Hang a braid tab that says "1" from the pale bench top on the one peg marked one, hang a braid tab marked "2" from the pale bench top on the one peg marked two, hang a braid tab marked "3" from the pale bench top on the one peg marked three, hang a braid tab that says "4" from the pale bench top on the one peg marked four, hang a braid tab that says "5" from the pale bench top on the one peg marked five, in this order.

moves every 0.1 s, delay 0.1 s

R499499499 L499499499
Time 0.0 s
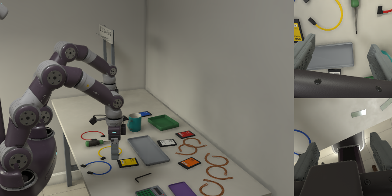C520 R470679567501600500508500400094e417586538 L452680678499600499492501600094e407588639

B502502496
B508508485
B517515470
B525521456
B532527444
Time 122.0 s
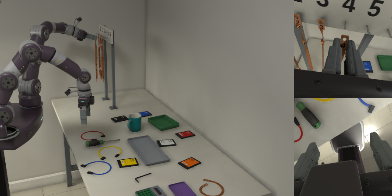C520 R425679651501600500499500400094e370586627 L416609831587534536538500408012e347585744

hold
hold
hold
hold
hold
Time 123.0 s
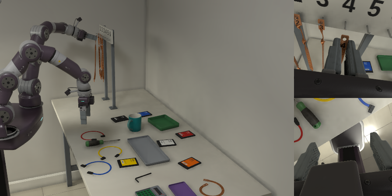C520 R425679651501600500499500400094e370586627 L416609831587534536538500408012e347585744

hold
hold
hold
hold
hold
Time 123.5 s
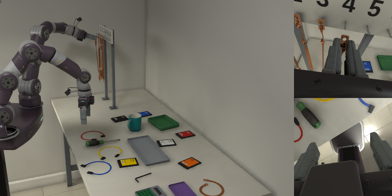C520 R425679651501600500499500400094e370586627 L416609831587534536538500408012e347585744

hold
hold
hold
hold
hold
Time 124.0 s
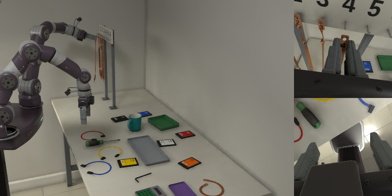C520 R425679651501600500499500400094e370586627 L416609831587534536538500408012e347585744

hold
hold
hold
hold
hold
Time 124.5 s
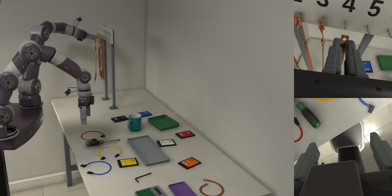C520 R425679651501600500499500400094e370586627 L416609831587534536538500408012e347585744

hold
hold
hold
hold
hold
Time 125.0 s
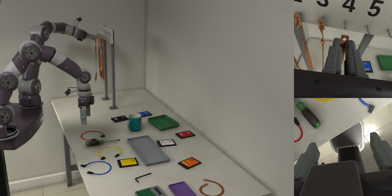C520 R425679651501600500499500400094e370586627 L416609831587534536538500408012e347585744

hold
hold
hold
hold
hold
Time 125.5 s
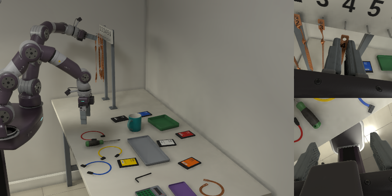C520 R425679651501600500499500400094e370586627 L416609831587534536538500408012e347585744

hold
hold
L502498500
L505498501
L508499502
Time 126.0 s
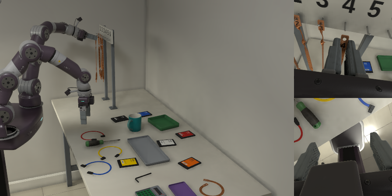C520 R425679651501600500499500400094e370586627 L416608832587534536538500408012e347586744

L509499503
L509498503
L508499502
L506500501
L504501501
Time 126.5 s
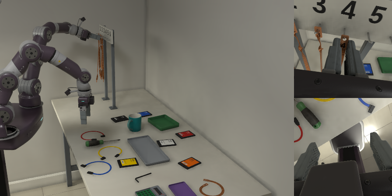C520 R425679651501600500499500400094e370586627 L422609834587535536538500408012e349587747

L503502501500500499500
L503502501
L503502500
L503502500
L503502500
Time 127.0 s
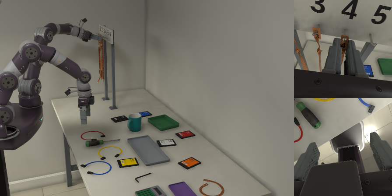C520 R425679651501600500499500400094e370586627 L424611835587534536538500408012e351589749

L504502501
L504501501
L504500501
L503499500
L502499500
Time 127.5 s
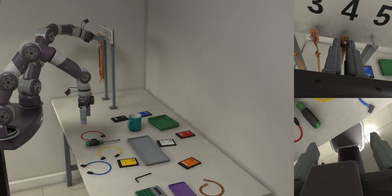C520 R425679651501600500499500400094e370586627 L427612836587534536538500408012e352590750

L501499500
hold
hold
hold
hold
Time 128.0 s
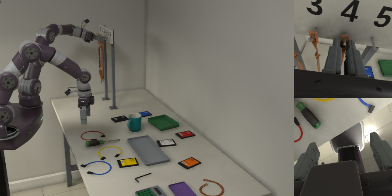C520 R425679651501600500499500400094e370586627 L427612836587534536538500408012e352590750

hold
hold
hold
hold
hold
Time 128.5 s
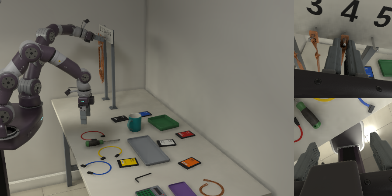C520 R425679651501600500499500400094e370586627 L427612836587534536538500408012e352590750

hold
hold
hold
hold
hold
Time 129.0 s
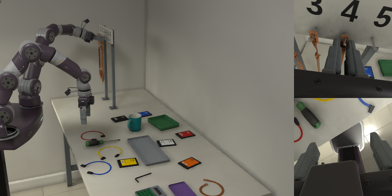C520 R425679651501600500499500400094e370586627 L427612836587534536538500408012e352590750

hold
hold
hold
hold
L499499499500500500512
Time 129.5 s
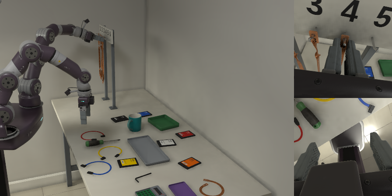C520 R425679651501600500499500400094e370586627 L427612836587534536538500408012e352590750

hold
hold
hold
L495498497
L489497495
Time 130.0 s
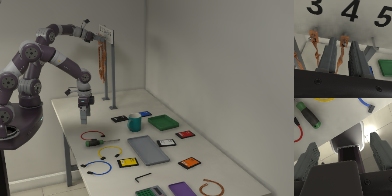C520 R425679651501600500499500400094e370586627 L427612836587534536538500408024e352590750

L480496491
L469496486
L466502475500501503514
L469513461501502508500
L483524453505508514500
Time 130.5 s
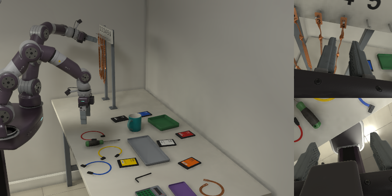C520 R425679651501600500499500400094e370586627 L414612828586536536538501407038e347585743

L501532451513516519500
L513536455518523521500
L515535458520526520500
L514532459521528519500
L513530459521529517500
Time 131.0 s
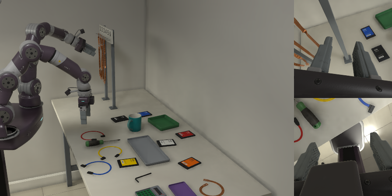C520 R425679651501600500499500400094e370586627 L417632802580557519493539408038e346581729

L512529460520530515500
L511529461520531514500
L511529462519532513500
L511528463518532511500
L511528463517533510500
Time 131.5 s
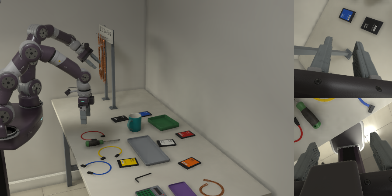C520 R425679651501600500499500400094e370586627 L423646784570571501442558443038e349581727

L511526464516534509500
L510526464516534508500
L509526465515534506500
L509525466514535505500
L509524467513536505500
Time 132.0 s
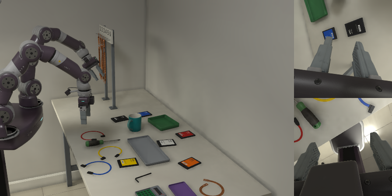C520 R425679651501600500499500400094e370586627 L429661765554583485417556508038e355584727

L509524467513536504500
L509524467512536502500
L508523467511537502500
L508522469510537501500
L508523469509537501500
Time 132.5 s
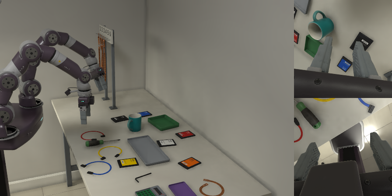C520 R425679651501600500499500400094e370586627 L435676746532591473448541575038e367589728

L508523469509537500500
L508523469509537499500
L508523470508537498500
L509523470507537499500
L510524468506536499500
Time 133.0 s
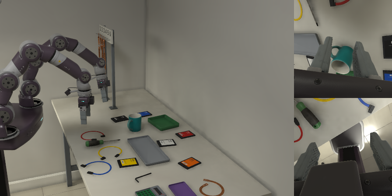C520 R425679651501600500499500400094e370586627 L440688732515595471504528596038e377594726

L510525467504532499500
L510525467502526500500
L509520473501517500500
L506514480500509500500
L503507489499504500500
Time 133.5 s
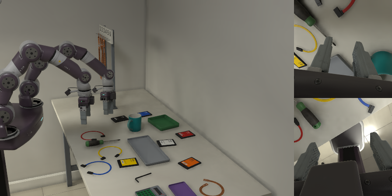C520 R425679651501600500499500400094e370586627 L445701717501596473549523584038e390604720

L501501495
hold
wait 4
L499499500
hold
hold
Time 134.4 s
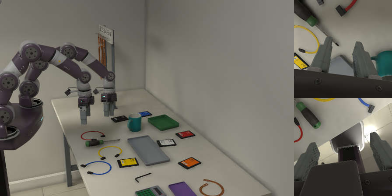C520 R425679651501600500499500400094e370586627 L446702715500596472550524583038e391605719

L499499500
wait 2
B504498498
B511494494
B519490490
L501500497501500500500 B527486485
